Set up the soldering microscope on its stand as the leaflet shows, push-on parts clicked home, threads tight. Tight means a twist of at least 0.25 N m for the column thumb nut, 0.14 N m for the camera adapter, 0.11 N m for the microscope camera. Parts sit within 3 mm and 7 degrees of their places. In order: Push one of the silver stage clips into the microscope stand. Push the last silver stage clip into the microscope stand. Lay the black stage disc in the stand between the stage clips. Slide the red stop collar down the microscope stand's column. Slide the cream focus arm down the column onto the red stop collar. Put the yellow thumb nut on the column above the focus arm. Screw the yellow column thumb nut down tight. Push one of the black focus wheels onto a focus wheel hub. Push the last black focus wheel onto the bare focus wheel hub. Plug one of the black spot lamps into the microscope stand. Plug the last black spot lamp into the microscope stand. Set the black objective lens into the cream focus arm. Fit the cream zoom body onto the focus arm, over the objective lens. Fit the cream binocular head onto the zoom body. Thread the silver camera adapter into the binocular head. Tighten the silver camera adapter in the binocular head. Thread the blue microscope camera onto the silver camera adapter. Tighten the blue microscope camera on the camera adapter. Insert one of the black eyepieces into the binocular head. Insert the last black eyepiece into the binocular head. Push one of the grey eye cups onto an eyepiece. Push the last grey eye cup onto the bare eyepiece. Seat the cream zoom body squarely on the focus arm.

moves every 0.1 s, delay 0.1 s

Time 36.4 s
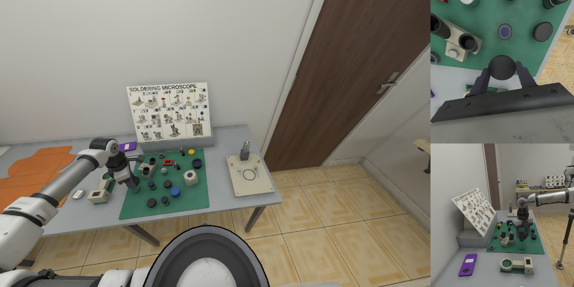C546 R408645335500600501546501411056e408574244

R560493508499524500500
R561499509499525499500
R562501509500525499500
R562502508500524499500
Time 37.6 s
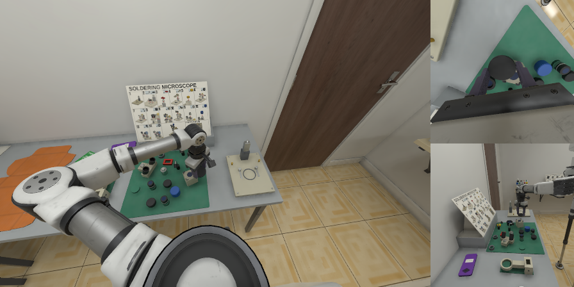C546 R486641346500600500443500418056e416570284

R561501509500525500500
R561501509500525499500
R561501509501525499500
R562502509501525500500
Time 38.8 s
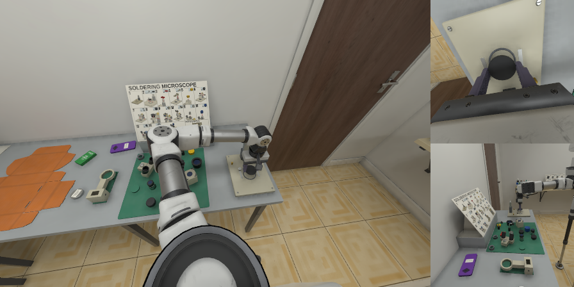C546 R546653354500600501401500487056e460577329

hold
R499500500
hold
R500501500
R500503500
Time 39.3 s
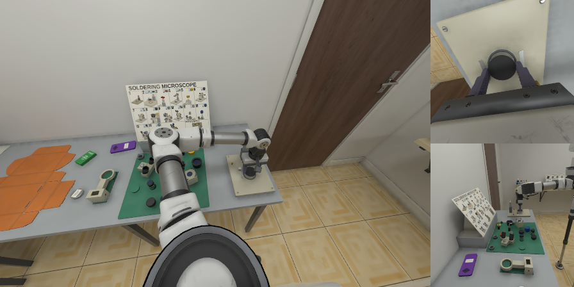C546 R546655354500600501401500487056e460579329

R500505500
R500507500500501500500
R500507500
R500507500
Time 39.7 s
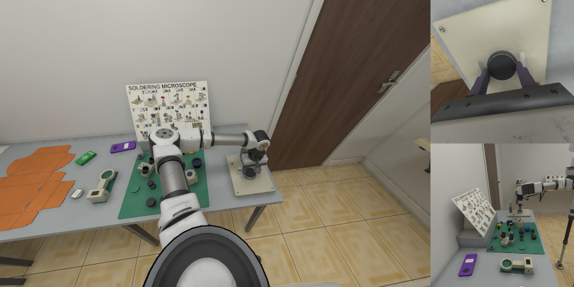C546 R546657354500600501401500487056e461580329

R500507500
R500505500
hold
hold
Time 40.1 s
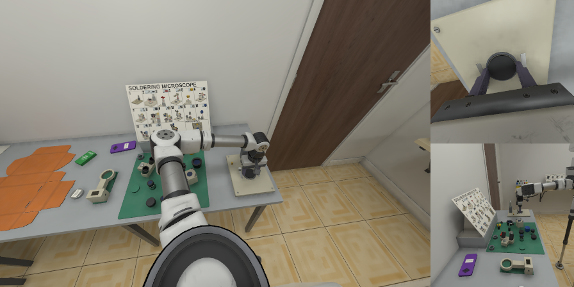C546 R546659354500600501401500487056e461581329

R500500500500500500510
hold
hold
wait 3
R499489500500499500500
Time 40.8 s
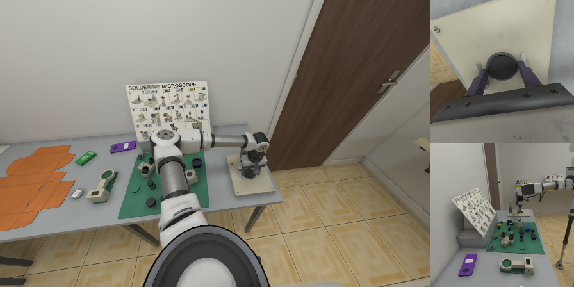C546 R546659354500600501401500487066e461581329

R496479501500497500506
R484478503500488500500
R472484505500479500500
R463490507500472499500
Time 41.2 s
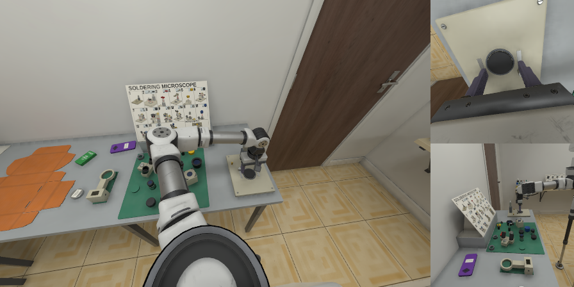C546 R543653355500600501402500480066e458577328

R458493508500468500500
R455494509500466500500
R454494509500465500500
R454494509500465500500e469500475
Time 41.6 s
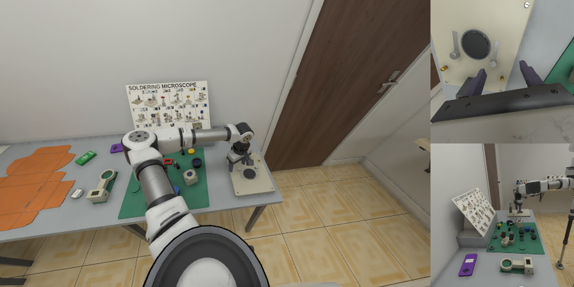C546 R526649358500600501420501439072e445575320

R454494509499465500500
R454495508499465500500
R454494509500465500500
R454494509500465500500
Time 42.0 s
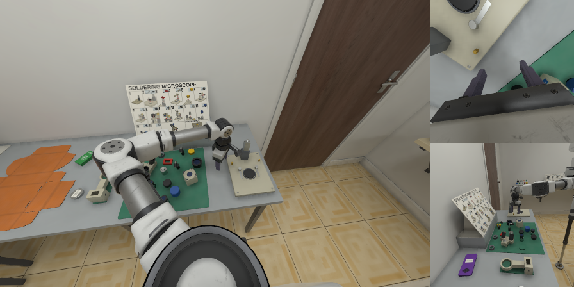C546 R507647362501600500461501408072e433574310

R454494509500466500500
R454494509500466501500
R454494509500465501500
R454494509500465500500
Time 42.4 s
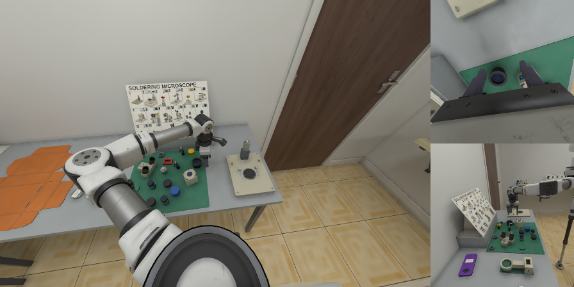C546 R487644366501600501511501401072e425572300

R455494508500465500500
R455494508500466500500
R455495509500466500500
R454495509500465500500e493500487
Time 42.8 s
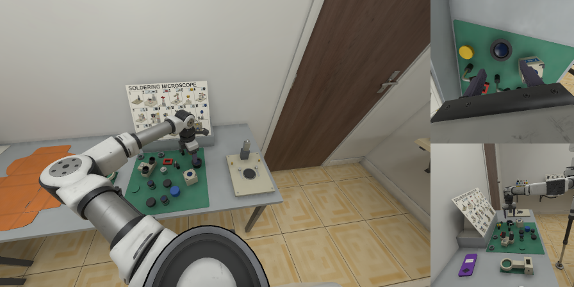C546 R468642369500600501559500419072e420571292

R454494509500465500500e495500491
R454495509500466501500e496499492
R455497509500466501500
R459503508500469500500
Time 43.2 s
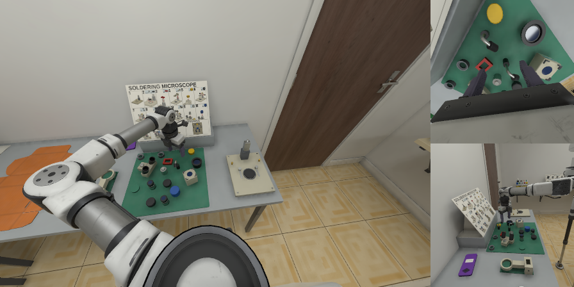C546 R448639373500600501591500458072e418570288

R465509508500473500500
R476522505500482500500
R487532503500490501500
R495533501
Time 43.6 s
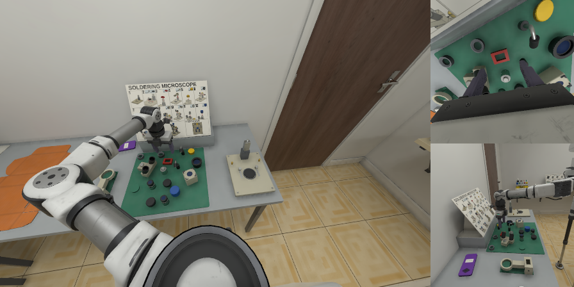C546 R433643376501600500600499496072e417572287

R499526500
R500514500501500500500
R500505500
hold
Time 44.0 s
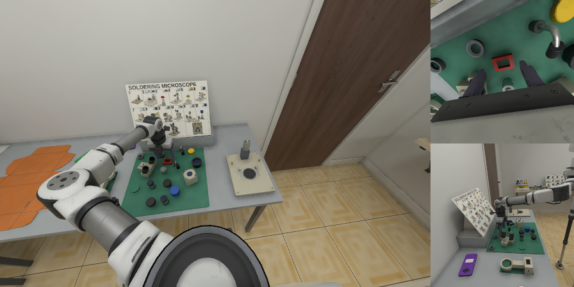C546 R432654376500600501600500499072e418578288

hold
R501507499500499500489
R501514498
R501517498
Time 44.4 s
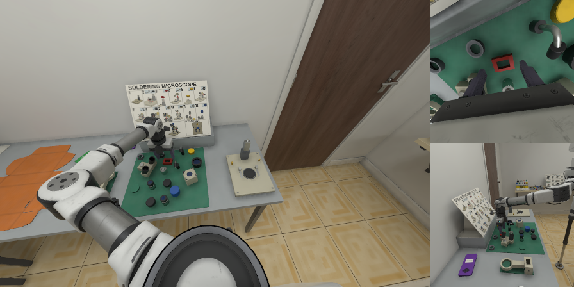C546 R432655376500600501600500500072e417578288

R501514499
R501513499
R500512500
R500508500
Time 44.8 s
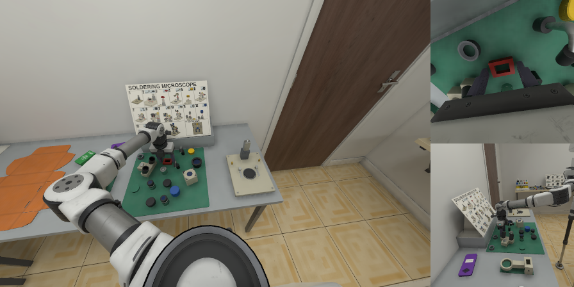C546 R432661376500600501600500500061e418581288

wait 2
R500500500500500500460
R500500500500500500460
R500500500500500500460
hold
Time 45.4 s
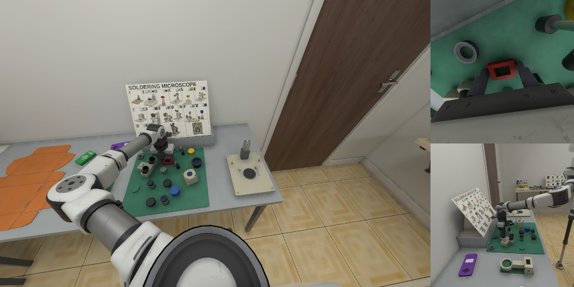C546 R432664376500600501600500500061e418583288

hold
R499500500500500500490
R500500500500500500490
R500500500500500500490
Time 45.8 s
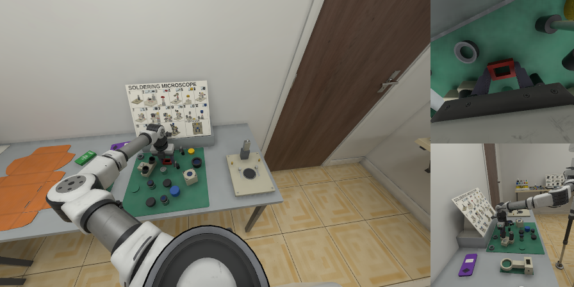C546 R432664376500600501600500500049e418583288

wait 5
R500489500
R500477500
R501464500
R504457500
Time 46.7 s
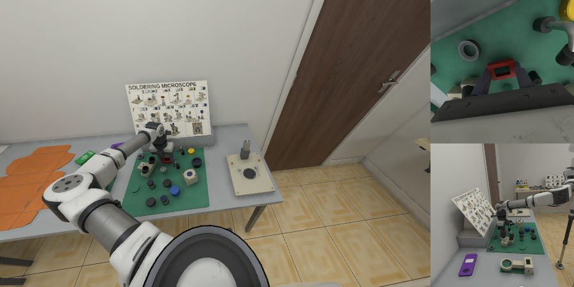C546 R432659376500600501600500500049e417580288

R518453501499499500500
R533456502
R548466502500499500500
R555476503500498500500
